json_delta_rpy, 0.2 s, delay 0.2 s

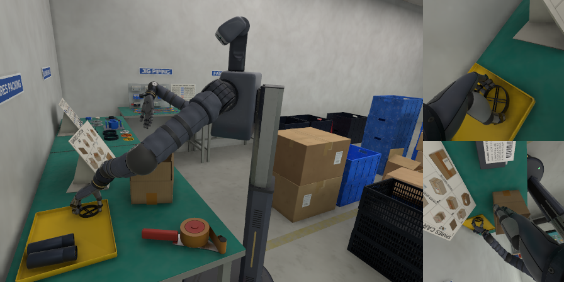R 621 -112 359, 20 97 -10, -41 -1 -91, 30, tips 56 104 74, 27 144 97, 4 153 102, -18 145 98, -40 121 88. L 573 337 19, 0 0 -100, -95 -31 0, 69, tips 15 -6 125, 21 -90 125, 3 -91 125, -13 -87 121, -27 -89 109. Base. Camera -144 1045 625, 25 -92 -30, -96 -28 5

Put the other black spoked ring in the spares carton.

{"right": {"grip": 0.30}, "left": {"position": {"x": 2.1, "y": -17.8, "z": 33.6}, "rotation": {"roll": 0.0, "pitch": 0.0, "yaw": -4.5}, "grip": 0.56, "little": {"little_x": 0.0, "little_y": 1.0, "little_z": 0.5}}}
